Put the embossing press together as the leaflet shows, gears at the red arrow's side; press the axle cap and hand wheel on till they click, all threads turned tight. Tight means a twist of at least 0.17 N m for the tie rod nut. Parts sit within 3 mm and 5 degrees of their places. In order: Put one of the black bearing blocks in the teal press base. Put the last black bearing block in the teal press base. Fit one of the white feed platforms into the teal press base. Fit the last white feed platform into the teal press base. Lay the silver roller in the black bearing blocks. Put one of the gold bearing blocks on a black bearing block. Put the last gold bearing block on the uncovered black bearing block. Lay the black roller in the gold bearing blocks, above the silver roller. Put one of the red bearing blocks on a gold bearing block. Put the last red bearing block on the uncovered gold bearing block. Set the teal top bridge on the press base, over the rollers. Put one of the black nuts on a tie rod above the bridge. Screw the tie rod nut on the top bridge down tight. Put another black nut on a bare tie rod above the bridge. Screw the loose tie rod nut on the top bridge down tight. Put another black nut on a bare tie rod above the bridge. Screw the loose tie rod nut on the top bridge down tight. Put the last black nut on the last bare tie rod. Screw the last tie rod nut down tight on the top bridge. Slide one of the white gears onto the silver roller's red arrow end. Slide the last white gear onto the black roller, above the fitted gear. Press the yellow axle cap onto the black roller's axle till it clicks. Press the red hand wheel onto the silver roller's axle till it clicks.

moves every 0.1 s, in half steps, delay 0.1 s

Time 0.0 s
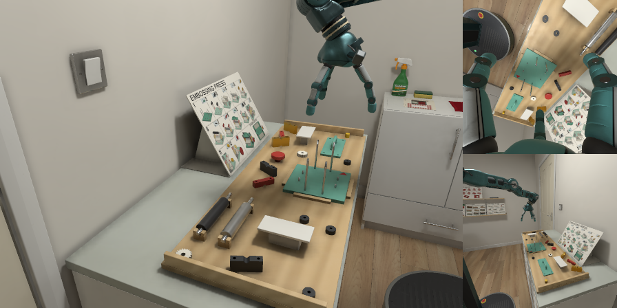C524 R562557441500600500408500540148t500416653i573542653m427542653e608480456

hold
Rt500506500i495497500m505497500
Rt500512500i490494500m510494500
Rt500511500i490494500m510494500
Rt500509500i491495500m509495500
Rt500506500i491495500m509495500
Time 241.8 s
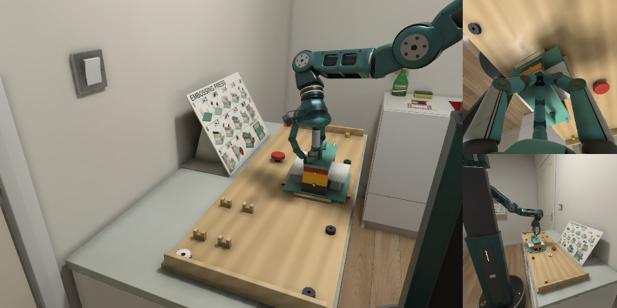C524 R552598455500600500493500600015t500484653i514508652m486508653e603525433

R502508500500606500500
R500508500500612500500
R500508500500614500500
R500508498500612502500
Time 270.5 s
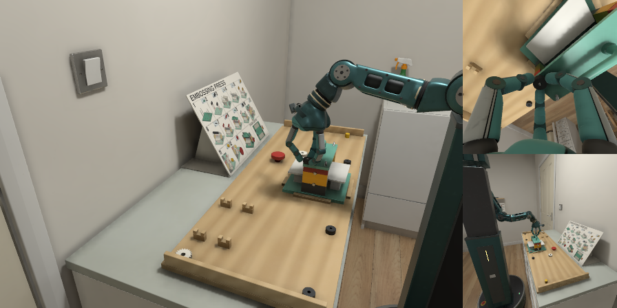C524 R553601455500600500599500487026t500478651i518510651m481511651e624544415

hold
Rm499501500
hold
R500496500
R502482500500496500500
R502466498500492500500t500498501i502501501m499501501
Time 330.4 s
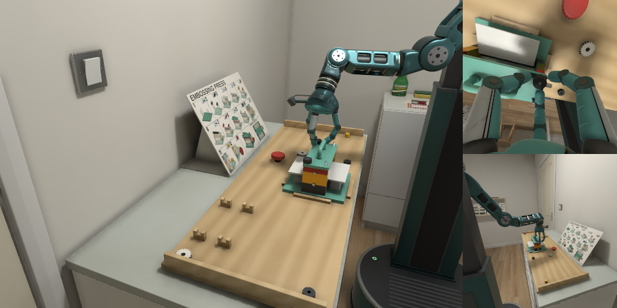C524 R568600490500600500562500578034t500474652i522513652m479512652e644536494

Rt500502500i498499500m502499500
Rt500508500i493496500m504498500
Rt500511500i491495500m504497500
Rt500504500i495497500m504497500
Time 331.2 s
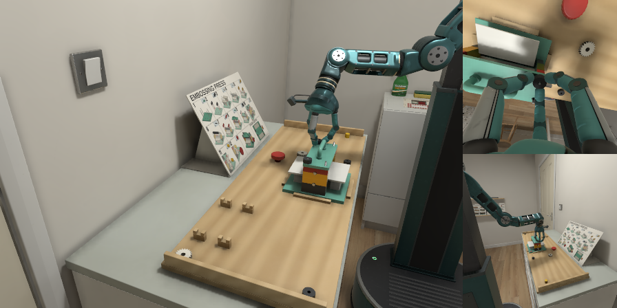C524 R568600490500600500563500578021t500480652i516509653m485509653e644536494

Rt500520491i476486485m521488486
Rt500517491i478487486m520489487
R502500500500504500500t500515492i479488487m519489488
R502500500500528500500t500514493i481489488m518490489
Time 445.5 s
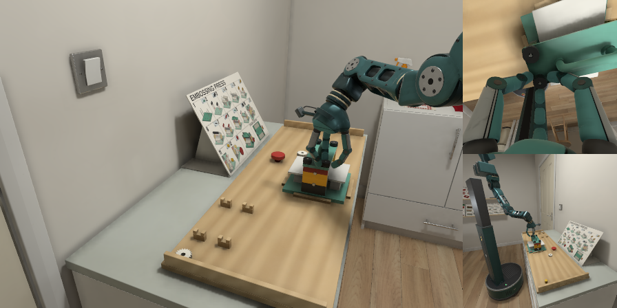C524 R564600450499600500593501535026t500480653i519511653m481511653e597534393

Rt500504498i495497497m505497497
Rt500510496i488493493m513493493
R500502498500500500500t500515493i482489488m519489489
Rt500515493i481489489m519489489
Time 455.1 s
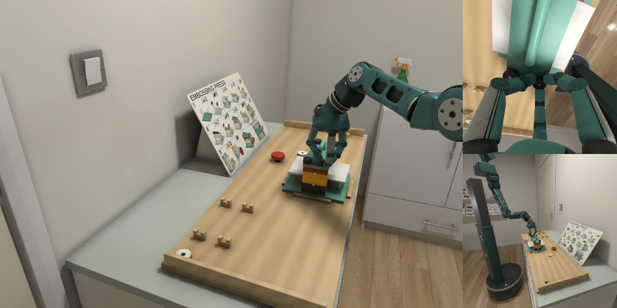C524 R564600450500600499569499428016t500483652i514508651m486508651e599544375

R498500504502530500500i474485481m527484480
hold
Rt500522487m525485481
Rt500521488m524486482
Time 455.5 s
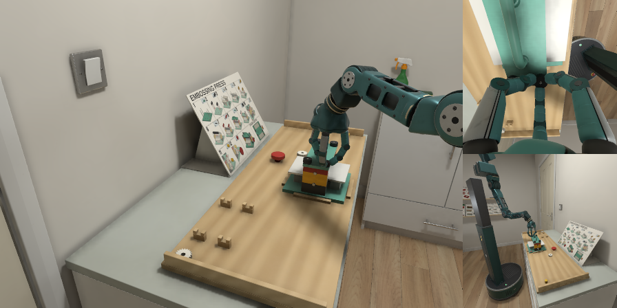C524 R563600450500600500554500416016t500484651i516509652m487507651e598544374

Rt500510495i486492493m512493493
Rt500500499i500500501m500500501
Rt500499500i501500500m499500500
Rt500499500i501501500m499501500
Rt500498500i501501499m499500499
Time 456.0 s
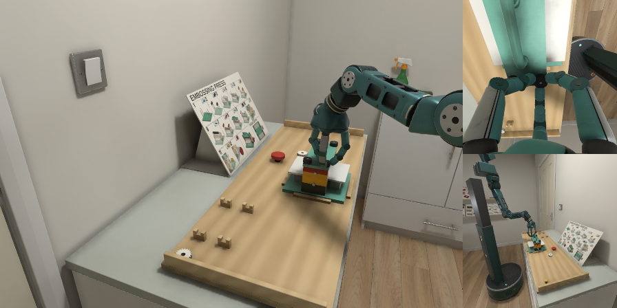C524 R564600450500600500553500415019t500482651i517510652m485508652e598544374

Rt500497499i503501499m498501499
Rt500490500i508505500m491505500
Rt500487501i510506501m486508500
Rm488507501
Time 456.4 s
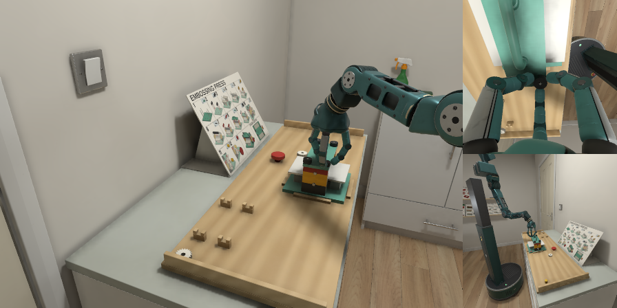C524 R564600450500600500553500415031t500476651i522513652m480511651e598544374

Rm494504501
hold
hold
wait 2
R500490498500498500500
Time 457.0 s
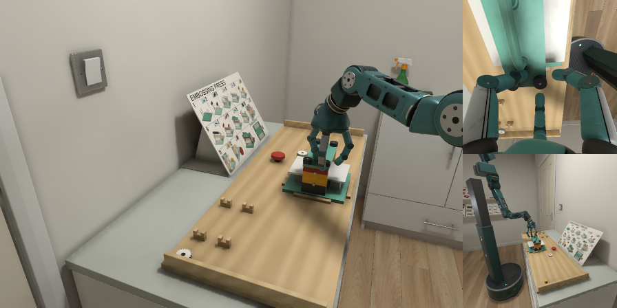C524 R564600450500600500553500415048t500468652i528516652m471517653e598544374

R500474498500494500500m501500500
R498456498500492500500
R492442495500490502500
R477442486501484508500
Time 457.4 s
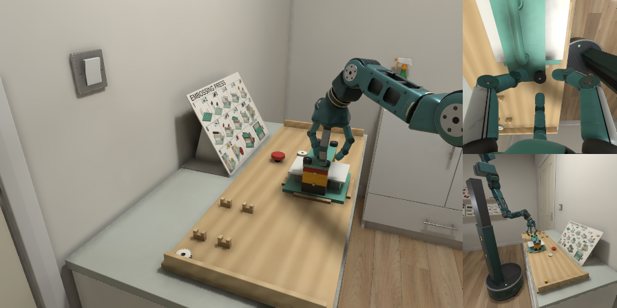C524 R564595450500600500556500417048t500468652i528516652m472516653e598544374

R462456476501476514500
R453468467500472516500
R449474465500470518500
R447478463500470518500
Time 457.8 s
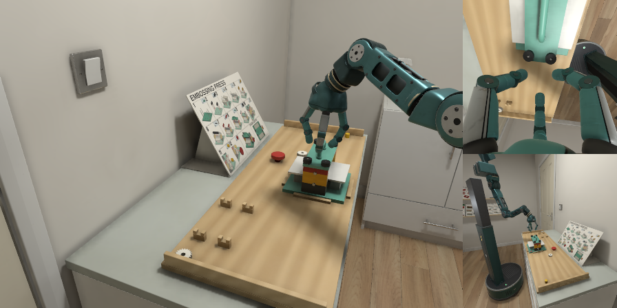C524 R556585445491600501569507428048t500468652i528516652m472516653e598545373

R447478465500470518500
R447478465500468520500
R447478465502468520500
R447478465502470520500
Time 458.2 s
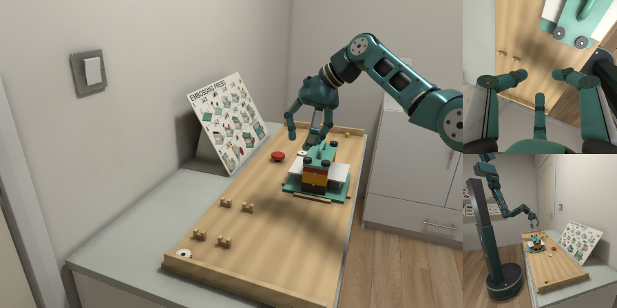C524 R543579436475597497583520448048t500468652i528516652m472516653e598545371

R447478465500470520500
R447478465500470518500
R447478465500470518500
R445478467500468520500
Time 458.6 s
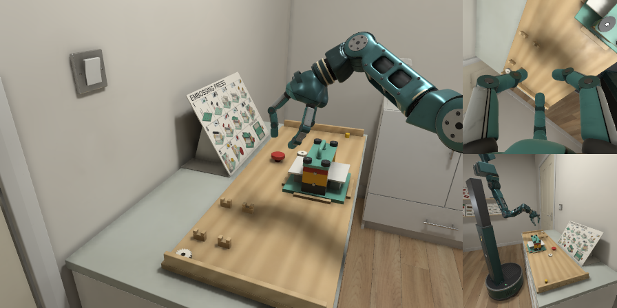C524 R530574428463593491589532469048t500468652i528516652m472516653e596545371

R447478467500468520500
R447478465502470520500
R447478465502470518500
R447476465500468518500
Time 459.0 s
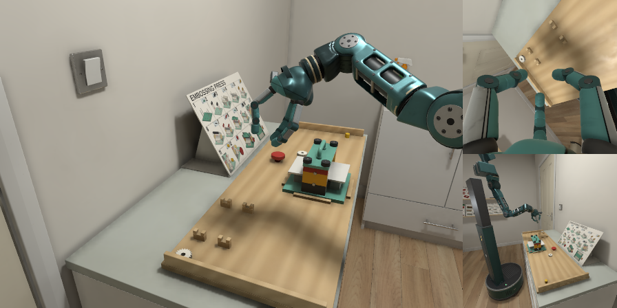C524 R520569421454587484589544488048t500468652i528516652m472516653e594544373

R447478467500468520500
R445478467500470520500
R445478467500470518500
R445478465502470518500
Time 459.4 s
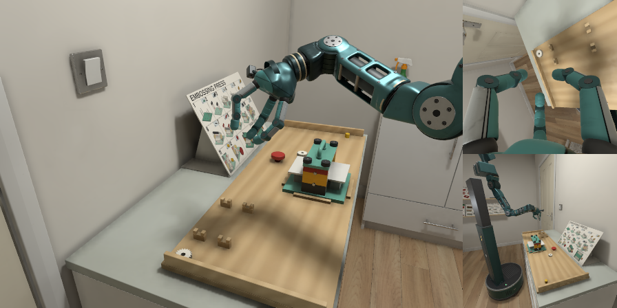C524 R508564413448581472582557509048t500468652i528516652m472516653e588541377

R447478465502470520500
R447478465500468520500
R445476467500468518500
R445478469502470518500
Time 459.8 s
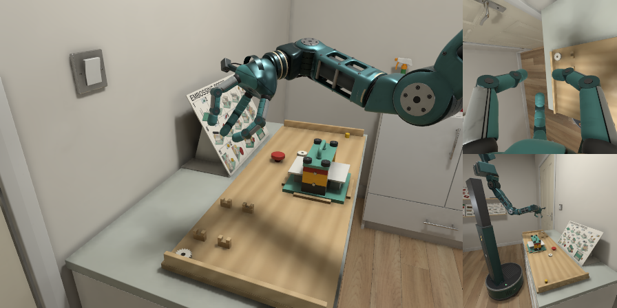C524 R495559405445573460568567528048t500468652i528516652m472516653e580536381

R445478467502470518500
R451480467500472516500
R460484474501478514500
R475490484501486510500
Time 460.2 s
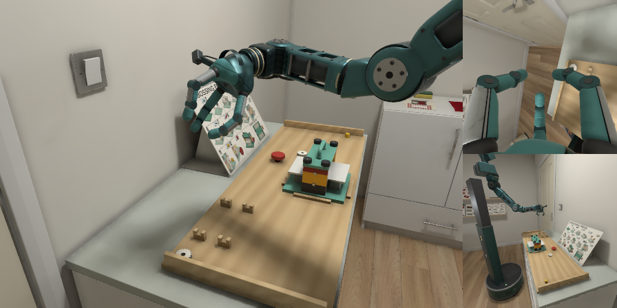C524 R483554396446566447549576544048t500468652i528516652m472516653e567525387

R491494493
hold
hold
hold
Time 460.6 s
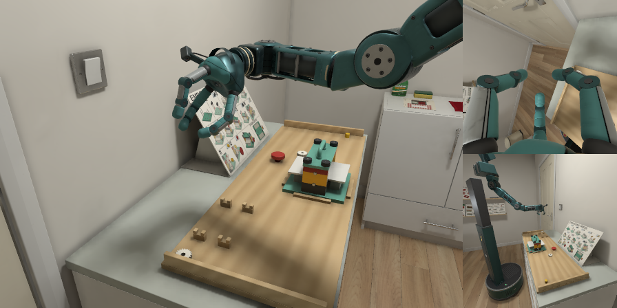C524 R480553395446564445544577546048t500468652i528516652m472516653e566523388

R500504500
R500512500e500508500
R500520500e500520500
R500528500e500530500
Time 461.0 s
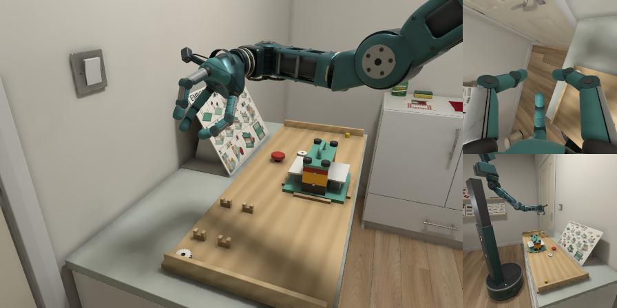C524 R480555395446564445545577546048t500468652i528516652m472516653e566525388

R500536500e500536502
R500544500e500538502
R500548500e498538502
R500544500e500538502
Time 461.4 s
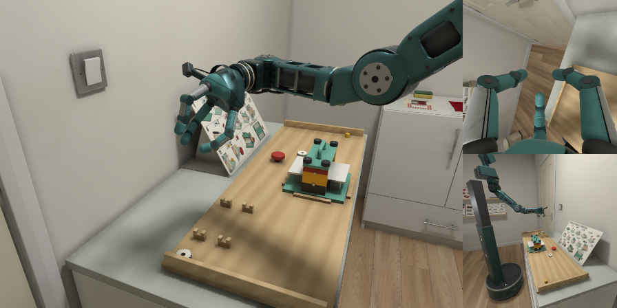C524 R480563395446564445545577546048t500468652i528516652m472516653e566533388

R500538500e500538500
R500538500e500538500
R500536500e500538500
R500538500e500538500
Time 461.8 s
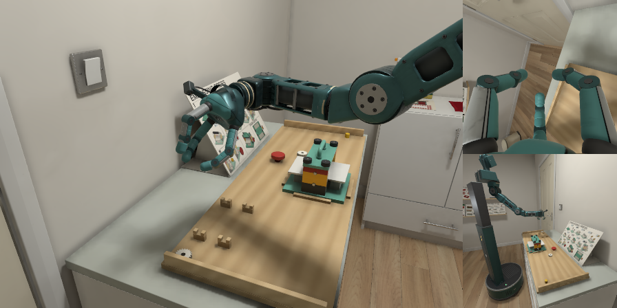C524 R480573395446564445545577546048t500468652i528516652m472516653e566542388

R500538500e500538500
R500536500e500538500
R500536500e500538500
R500536500e500538500
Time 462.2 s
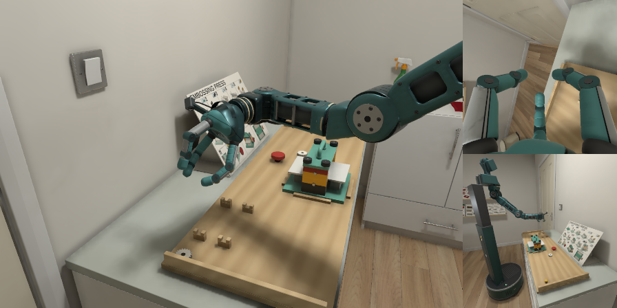C524 R480580395446564445545577546048t500468652i528516652m472516653e566548388

R500540500e500538500
R500540500e500538500
R500536500e500538500
R500534500e500538500
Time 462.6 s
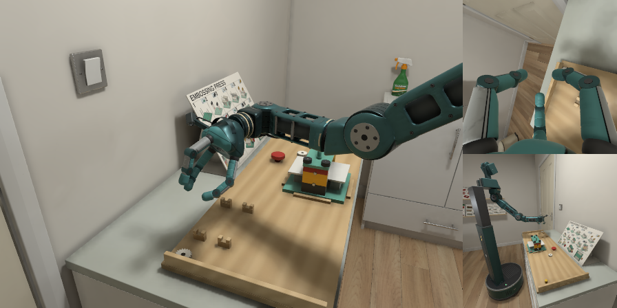C524 R480589395446564445545577546048t500468652i528516652m472516653e566559388

R500538500e500538500
R500540500e500540500
R500538500e500542500
R500540500e500542500
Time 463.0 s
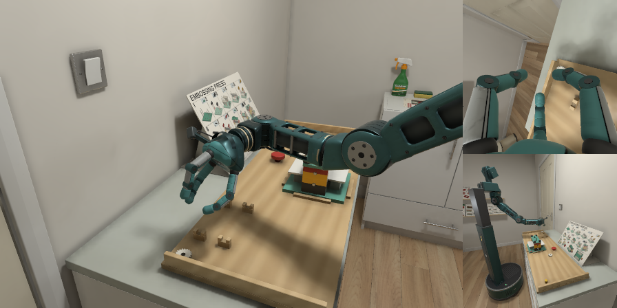C524 R480597395446564445545577546048t500468652i528516652m472516653e566565388

R500542498e500542500
R500540498e500540500
R500538500e500538500
R500538500e500538500
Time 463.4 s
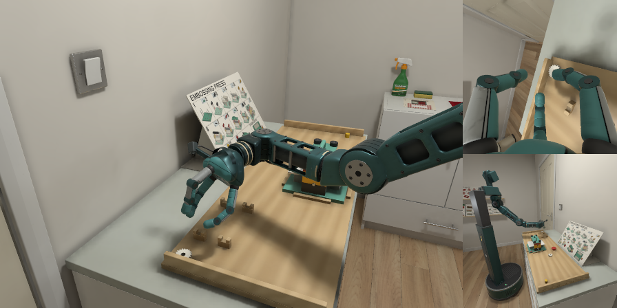C524 R480607395446564445545577546048t500468652i528516652m472516653e566576388

R500532500e500540500
R500524500e500540500
R500516500e500526500
Re500510500
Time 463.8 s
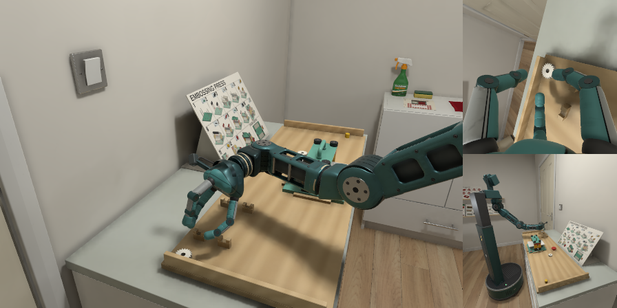C524 R480613395446564445545577546048t500468652i528516652m472516653e566584388

hold
hold
hold
R494506497
R488512497500498500500
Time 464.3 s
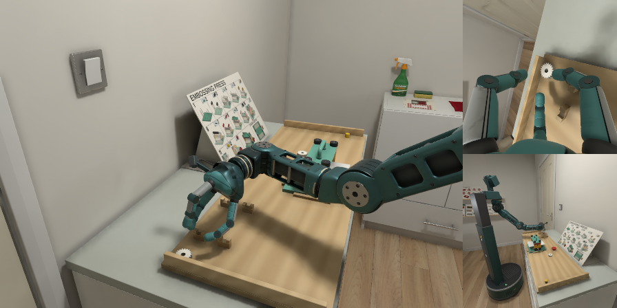C524 R480614395446564445545577546048t500468652i528516652m472516653e565584388

R488514497
R490512499
R494508499
hold
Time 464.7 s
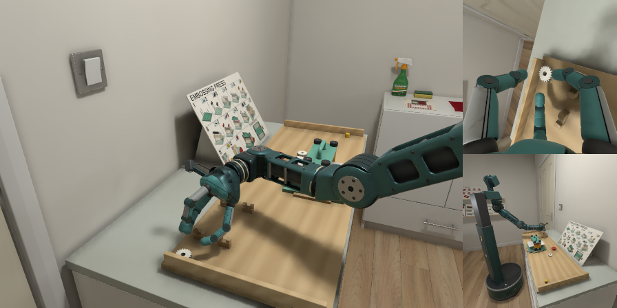C524 R478616394447564445544577546048t500468652i528516652m472516653e563581389

hold
R493510491
R484520480
R478526474
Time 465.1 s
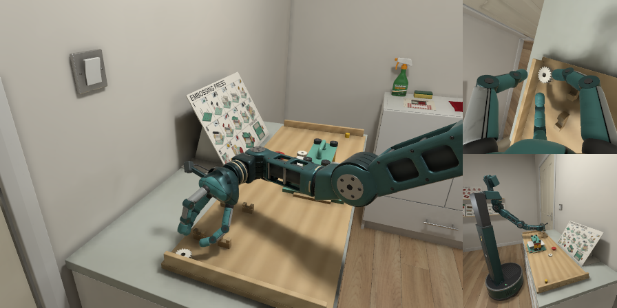C524 R477618393447564445544577546048t500468652i528516652m472516653e562581389

R476530474500498498500
R482524480
R487514487500500500500
R495508493
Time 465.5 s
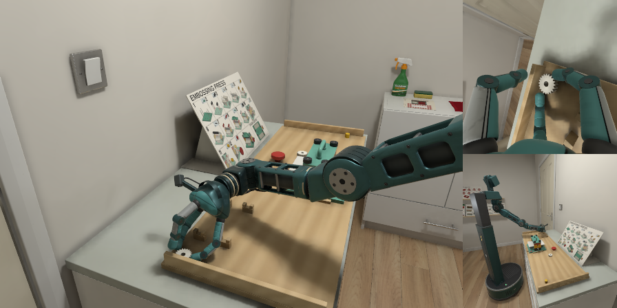C524 R472623388448564444544577547048t500468652i528516652m472516653e557576388

hold
hold
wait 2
R500502500
hold
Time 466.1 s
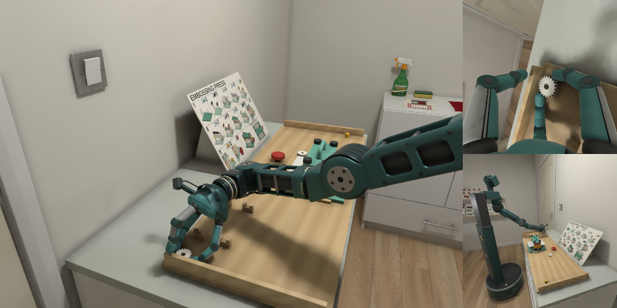C524 R472624388447564444544577547048t500468652i528516652m472516653e557576388

hold
hold
R498500500
hold
hold
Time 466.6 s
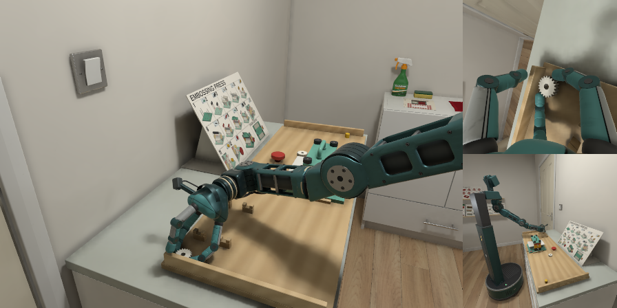C524 R472624388447564444544577547048t500468652i528516652m472516652e557576389

R500500500
hold
Rt500507500i493496500m507496500
Rm506497501
Ri493496500m506497501
Ri492496500m507496500
Rm509495499
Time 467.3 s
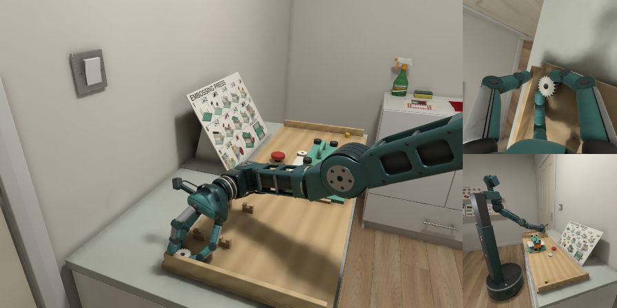C524 R472624388447564444544577547037t500474652i523514653m476514654e557576389

Ri491495498m510494497
Ri489493496m513493495
Ri487493495
Rm513493495
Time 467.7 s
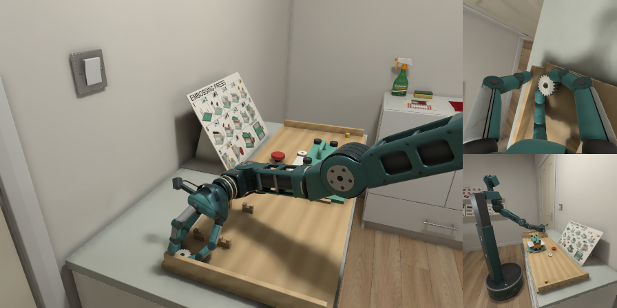C524 R472624388447564444544577547036t500475652i523513655m477513655e557576389

hold
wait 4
R500498498
hold
hold
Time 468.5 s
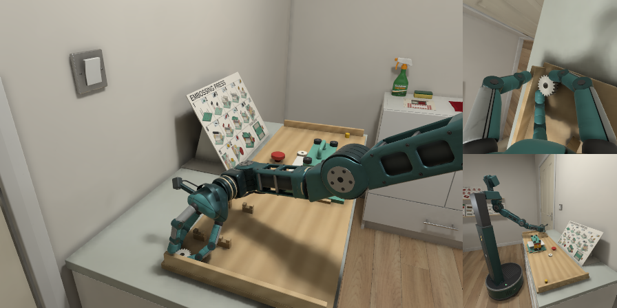C524 R472624388447564444544577547035t500475652i523513654m477513655e557576388

hold
R500496498
R500488498
R498480500
R498472498
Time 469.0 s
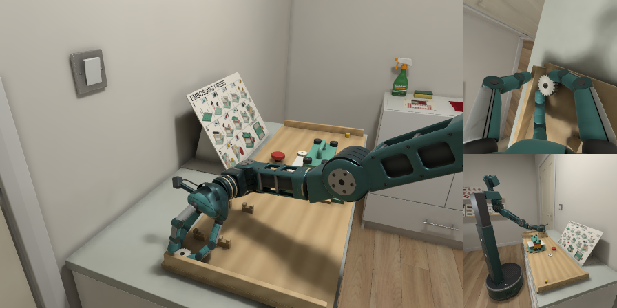C524 R472622388448564444544576547035t500475652i523513654m477513655e558578387

R500470498
R500480498
hold
hold
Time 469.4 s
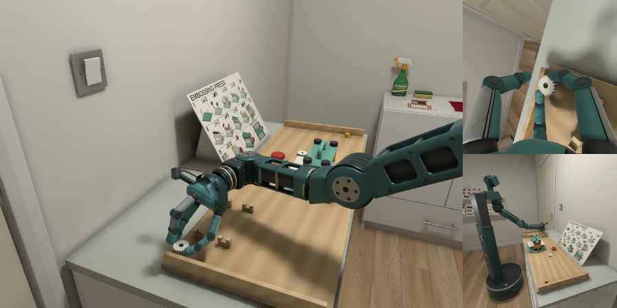C524 R472617387448564444544576547035t500475652i523513654m477513655e559580386

hold
hold
hold
R501484506506500503500
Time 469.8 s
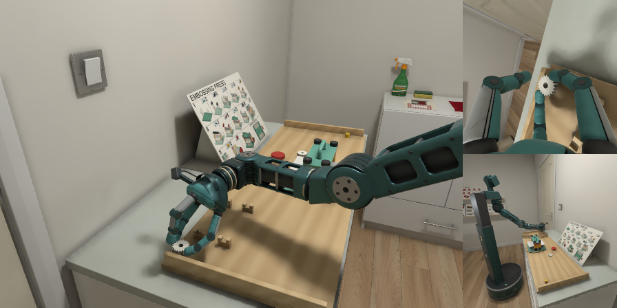C524 R472617387447564444544577547035t500475652i523513654m477513655e559580386

R505470515512502505500
R507470527519502508500
R508476537529502509500
R510480541533500511500
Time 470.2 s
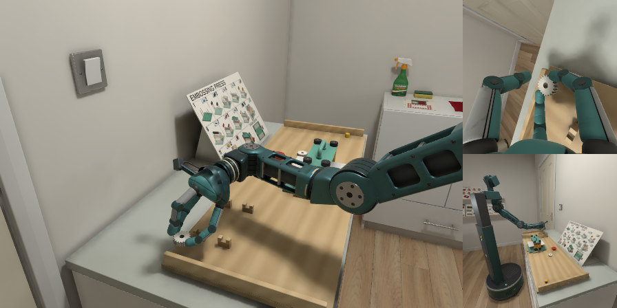C524 R473612392444568453541573555035t500475652i523513654m477513655e562583386

R510482543533500511500
R512482543535500511500
R514482544535498511500
R516484544535498511500
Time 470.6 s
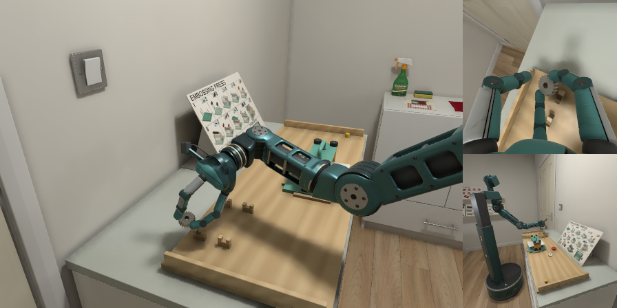C524 R475608402438573471536559572035t500475652i523513654m477513655e565585387

R514484544535498509500
R516484542535496509500
R516482542535496509500
R518484540535496507500
